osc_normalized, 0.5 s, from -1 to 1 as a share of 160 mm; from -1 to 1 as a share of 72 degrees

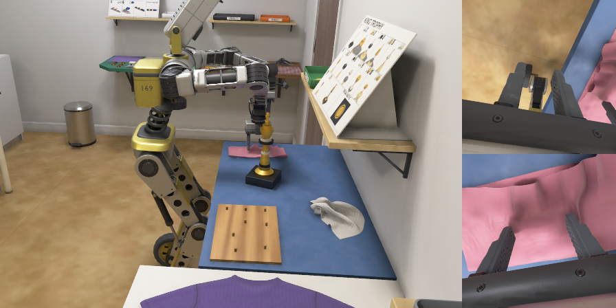R 390 -8 27, 0 0 -100, 100 1 0, 66. L 450 185 121, 0 0 -100, -1 -100 0, 33. Base. Camera 204 -1715 751, 4 91 -41, 100 -3 2

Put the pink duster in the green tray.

[-0.002, 0.005, -0.007, 0.000, 0.000, 0.000, -0.19, 0.000, 0.000, 0.000, 0.000, 0.000, 0.000, 0.39, 0.000, 0.000, 0.000]
